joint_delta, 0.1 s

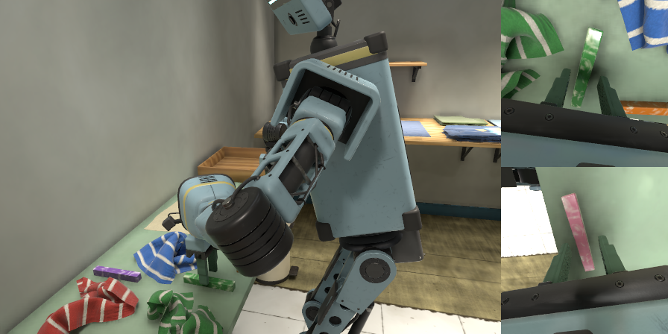R joints 48 60 -67 143 51 -93 -22, 242 -230 44, 0 1 -100, 99 14 1, 42. L joints 39 73 -53 134 59 -82 56, 280 322 35, 0 0 -100, -2 -100 0, 42. Torso joints 485. Base. Camera -40 988 548, 28 -90 -32, -96 -28 -3

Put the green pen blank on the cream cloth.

L495498497494493506498500 B500500500
